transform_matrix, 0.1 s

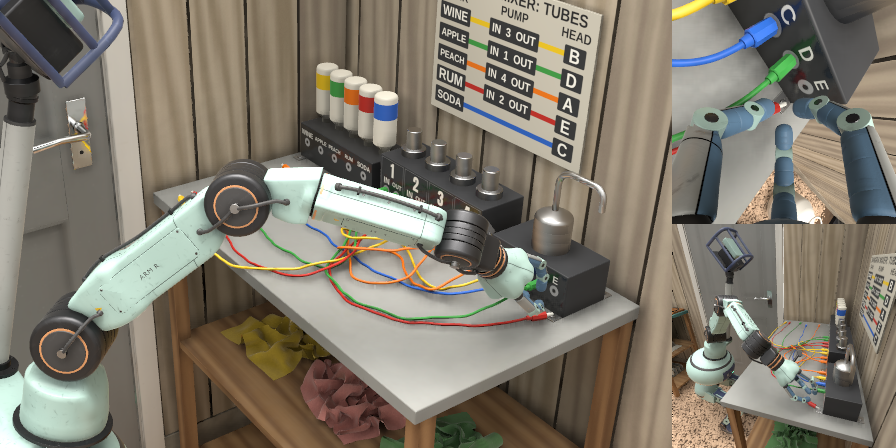R 670 -369 55, 74 1 -68, 34 -87 36, 20, tips 0 -19 146, 16 9 146, -15 9 146. Base. Camera -453 -1343 975, 51 71 -48, 82 -58 1
matrix: 0.585 0.341 0.736 0.670 0.495 -0.869 0.008 -0.369 0.642 0.359 -0.677 0.055; gripper: 0.020; thumb: 0.000 -0.019 0.146; index: 0.016 0.009 0.146; middle: -0.015 0.009 0.146
base: 0.000 0.000 0.000

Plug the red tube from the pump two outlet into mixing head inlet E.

matrix: 0.568 0.371 0.735 0.673 0.515 -0.856 0.034 -0.372 0.642 0.360 -0.677 0.050; gripper: 0.026; thumb: 0.000 -0.022 0.146; index: 0.019 0.011 0.146; middle: -0.018 0.011 0.146
